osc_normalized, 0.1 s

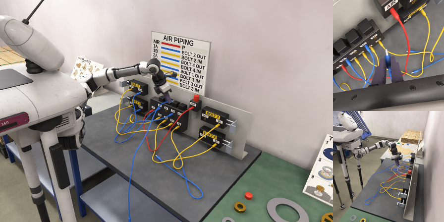R 802 -80 1141, 38 -17 -91, -40 -92 0, 12. Base. Camera -150 -853 1705, 69 57 -46, 65 -76 4

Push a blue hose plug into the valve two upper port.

[0.043, 0.120, -0.049, -0.004, 0.002, 0.067, 1.00, 0.000, 0.000, 0.000]
